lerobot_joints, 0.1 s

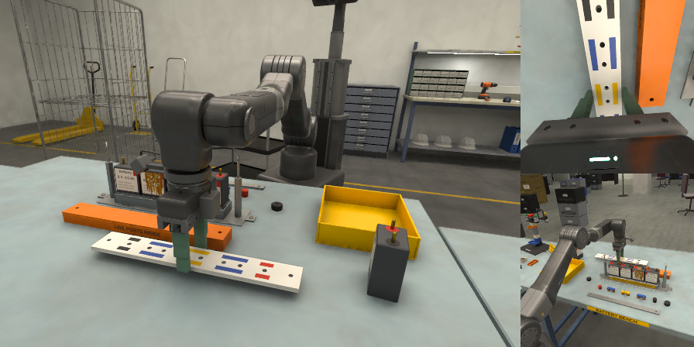R joints -23 69 21 0 90 -91, 774 226 28, 0 0 -100, -92 -40 0, 51. Torso joints 375. Base. Camera 1039 566 321, -75 -58 -33, -62 78 3
{"j1.pos": -22.5, "j2.pos": 69.3, "j3.pos": 20.9, "j4.pos": -0.1, "j5.pos": 89.9, "j6.pos": -91.1, "grip.pos": 47, "t1.pos": 375.0, "forward.pos": 0.0, "left.pos": 0.0, "turn_left.pos": 0.0}

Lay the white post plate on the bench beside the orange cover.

{"j1.pos": -22.6, "j2.pos": 69.6, "j3.pos": 22.5, "j4.pos": -0.1, "j5.pos": 87.9, "j6.pos": -91.1, "grip.pos": 38, "t1.pos": 375.1, "forward.pos": 0.0, "left.pos": 0.0, "turn_left.pos": 0.0}
